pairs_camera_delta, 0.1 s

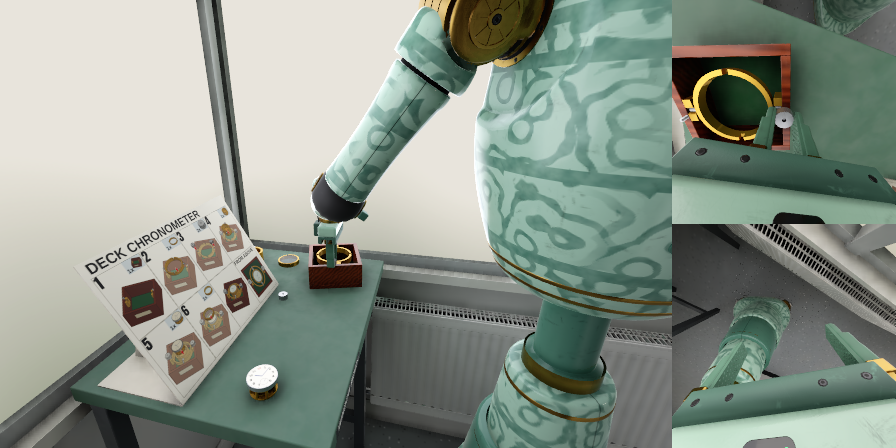R 526 44 851, 2 93 36, 88 -18 43, 110. L -11 101 938, 2 93 36, -19 36 -91, 23. Base. Camera 517, -2 -93 -36

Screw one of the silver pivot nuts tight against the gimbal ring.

R: position x=+0 y=+0 z=+0 | L: position x=+0 y=-2 z=+0 rotation rx=+0.1 ry=+0.3 rz=+0.1 grip=-23 | base forward=+0 left=+0 turn_left=+0.0
